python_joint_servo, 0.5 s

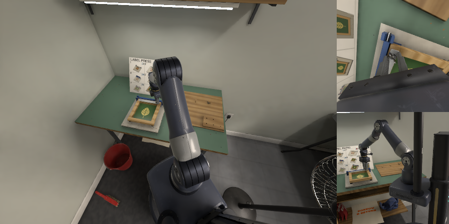R joints 8 55 65 0 59 85, 612 -73 74, 0 0 -100, -100 5 0, 25. Torso joints 510. Base. Camera 10 120 729, 56 -27 -79, -44 -90 0
arm.servo_j([0.132, 0.967, 1.142, 0.003, 1.031, 1.492])
arm.gripper.move(0.025)
torso.move(0.510)
base.move(0.000, 0.000, 0.000)

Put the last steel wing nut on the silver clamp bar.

arm.servo_j([0.132, 0.950, 1.139, 0.003, 1.051, 1.491])
arm.gripper.move(0.032)
